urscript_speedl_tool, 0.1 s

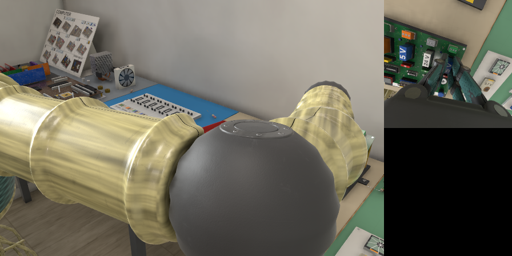R 257 495 612, 1 100 0, 74 0 -67, 12. Base. Camera 556, 0 46 89, 100 0 0

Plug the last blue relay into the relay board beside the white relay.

speedl(in_tool([0.000, 0.000, 0.000, 0.00, 0.00, 0.00]), a=5)
rq_move(239)
set_base([0.000, 0.000, 0.00])
